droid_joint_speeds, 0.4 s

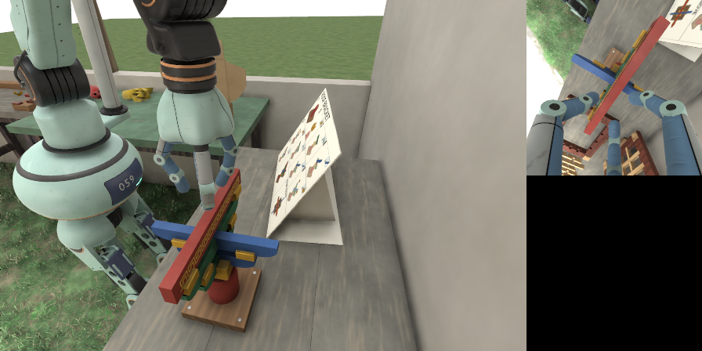R joints 26 31 79 0 69 -28, 497 -248 290, -6 -1 -100, 100 3 -6, 47, tips 0 -32 147, 27 16 147, -27 16 147. Torso joints 314. Base. Camera 665 -527 527, -22 79 -57, 97 25 -3

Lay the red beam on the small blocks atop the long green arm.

[0.19, -0.14, 0.08, 0.00, 0.07, -0.19, 0.47, 0.000, -0.010, 0.000, 0.010, 0.005, 0.000, -0.008, 0.005, 0.000, 0.000, 0.000, 0.000, 0.000]
